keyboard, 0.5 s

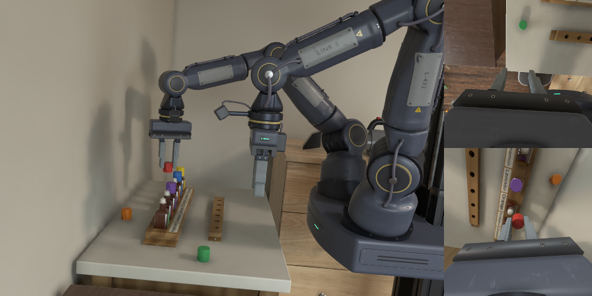R -131 249 1116, 0 100 0, -95 0 -32, 24. L 91 210 796, 0 100 0, 3 0 100, 46. Base. Camera 383, 1 17 99, 100 -8 0

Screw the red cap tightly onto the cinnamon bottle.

R> d14 s100 q63 x9
